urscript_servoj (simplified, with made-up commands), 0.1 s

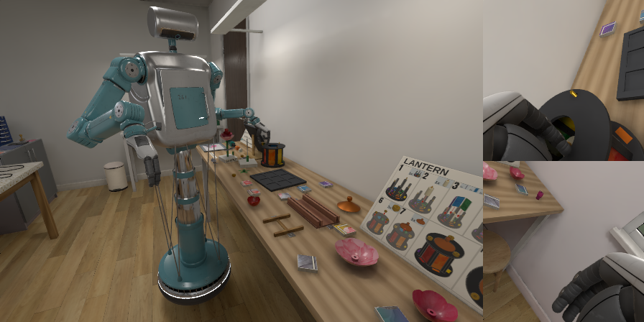R joints -4 40 5 121 25 -79 31, 400 -387 242, 0 0 -100, 97 -25 0, 30, tips 15 25 124, 21 69 125, 4 70 126. L joints -39 15 45 117 43 -57 -9, 195 516 153, 0 0 -100, -93 -37 0, 17, tips 17 -24 125, 15 -69 126, 6 -43 74. Torso joints 507. Base. Camera 1021 -691 499, -62 72 -31, 77 64 -3
right: servoj([-0.0759, 0.6999, 0.0835, 2.1180, 0.4337, -1.3821, 0.5323])
right: rq_move(176)
right: set_thumb([0.015, 0.025, 0.124])
right: set_index([0.021, 0.069, 0.125])
right: set_middle([0.004, 0.070, 0.126])
left: servoj([-0.6816, 0.2645, 0.7901, 2.0397, 0.7432, -0.9879, -0.1610])
left: rq_move(210)
left: set_thumb([0.017, -0.024, 0.125])
left: set_index([0.015, -0.069, 0.126])
left: set_middle([0.006, -0.043, 0.074])
set_torso([0.507])
set_base([0.000, 0.000, 0.0000])

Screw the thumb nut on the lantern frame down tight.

right: servoj([-0.0728, 0.6993, 0.0807, 2.1166, 0.4323, -1.3833, 0.5328])
right: set_thumb([0.015, 0.024, 0.124])
left: servoj([-0.6956, 0.2911, 0.8144, 1.9997, 0.7931, -0.9704, -0.1922])
left: rq_move(212)
left: set_thumb([0.015, -0.025, 0.125])
left: set_middle([0.007, -0.043, 0.074])
